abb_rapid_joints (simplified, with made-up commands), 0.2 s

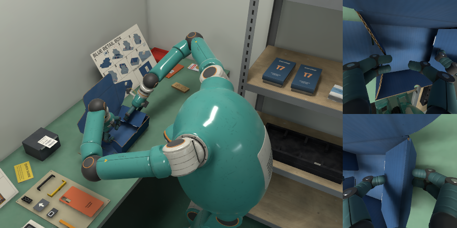R joints 81 83 -80 129 -124 50 -5, 467 -214 55, 43 23 -87, -4 -96 -27, 50, tips 0 -36 128, 12 31 130, -12 31 130. L joints 83 30 -55 90 -102 82 -31, 477 -64 71, -3 -37 -93, -20 -91 36, 31, tips 0 25 130, 12 -22 130, -12 -25 131. Torso joints 444. Base. Camera -188 1023 1201, 26 -73 -63, -95 -33 -1
T_ROB_R: MoveAbsJ [81.3,83.0,-80.0,129.1,-123.6,50.0,-5.0], v10, fine, tool0;
T_ROB_R: g_MoveTo 49.6;
T_ROB_R: Set_thumb [0.0,-36.0,128.2];
T_ROB_R: Set_index [11.5,30.6,130.2];
T_ROB_R: Set_middle [-11.5,30.8,130.4];
T_ROB_L: MoveAbsJ [82.5,29.7,-55.0,89.9,-101.7,81.7,-31.0], v10, fine, tool0;
T_ROB_L: g_MoveTo 31.4;
T_ROB_L: Set_thumb [0.0,24.8,129.5];
T_ROB_L: Set_index [11.5,-22.3,129.7];
T_ROB_L: Set_middle [-11.5,-25.2,130.8];
Set_torso [443.5];
Set_base [0.0,0.0,0.0];

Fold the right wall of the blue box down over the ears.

T_ROB_R: MoveAbsJ [81.4,82.5,-80.0,129.0,-123.9,50.3,-4.8], v10, fine, tool0;
T_ROB_R: g_MoveTo 33.6;
T_ROB_R: Set_thumb [0.0,-34.9,127.2];
T_ROB_R: Set_index [11.5,27.1,129.3];
T_ROB_R: Set_middle [-11.5,25.9,128.4];
T_ROB_L: MoveAbsJ [82.2,29.2,-55.4,89.9,-102.7,80.7,-30.7], v30, fine, tool0;
T_ROB_L: g_MoveTo 34.1;
T_ROB_L: Set_thumb [0.0,25.6,129.5];
T_ROB_L: Set_index [11.5,-27.0,132.6];
T_ROB_L: Set_middle [-11.5,-25.6,131.0];
